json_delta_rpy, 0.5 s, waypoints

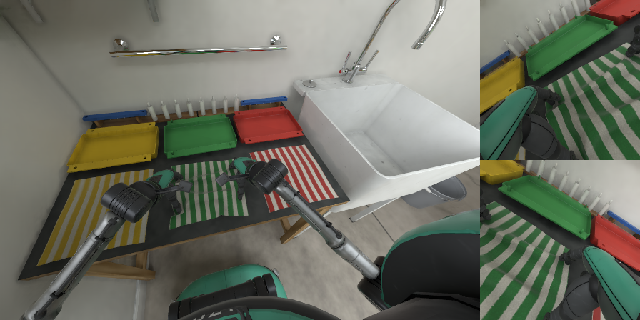R 435 -98 14, 4 17 -99, 100 -1 4, 96, tips 15 -13 123, 24 106 124, 6 107 125, -10 40 66, -21 39 60. L 432 96 15, 2 -16 -99, -100 1 -2, 96, tips 15 11 123, 24 -106 124, 6 -106 125, -10 -40 66, -21 -39 59. Base. Head -14 42. Camera 156 -20 500, 59 -18 -79, -24 -97 4

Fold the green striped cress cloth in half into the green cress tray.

{"right": {"position": {"x": -0.2, "y": -0.1, "z": 11.5}, "rotation": {"roll": 0.0, "pitch": 0.3, "yaw": 0.0}, "thumb": {"thumb_x": 0.0, "thumb_y": 4.9, "thumb_z": 2.0}, "index": {"index_x": -0.1, "index_y": 0.5, "index_z": -0.7}, "middle": {"middle_x": -1.0, "middle_y": -5.1, "middle_z": 1.0}, "ring": {"ring_x": -0.1, "ring_y": 0.1, "ring_z": -0.6}, "little": {"little_x": 0.2, "little_y": 0.0, "little_z": 0.0}}, "left": {"position": {"x": -0.4, "y": 0.0, "z": 11.5}, "rotation": {"roll": 0.0, "pitch": 0.2, "yaw": 0.0}, "thumb": {"thumb_x": 0.0, "thumb_y": 1.0, "thumb_z": 0.0}, "index": {"index_x": -0.1, "index_y": -0.2, "index_z": 0.3}, "middle": {"middle_x": 0.2, "middle_y": 2.0, "middle_z": -0.2}, "ring": {"ring_x": -0.1, "ring_y": 0.1, "ring_z": 0.0}, "little": {"little_x": 0.3, "little_y": 0.0, "little_z": 0.1}}}
